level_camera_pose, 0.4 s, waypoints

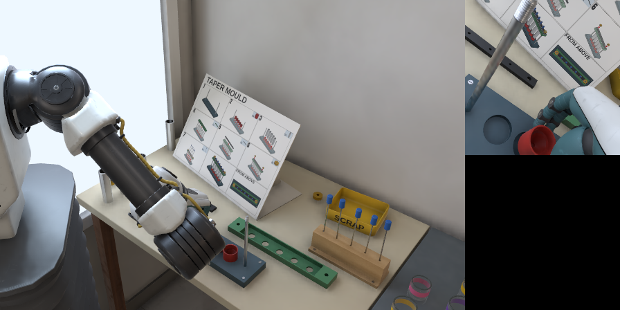R -99 892 986, 0 100 0, 64 0 77, 31, tips 15 23 124, 23 68 126, 6 68 125, -10 43 56, -22 42 51. Base. Camera 1729, 1 56 83, 100 -1 0
R475723496500600500564500577031t500500500i500500500m500500500r500500500l500500500 B500500500

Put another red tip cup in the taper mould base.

R475724497500600500564500577016t501511498i499495499m500494499
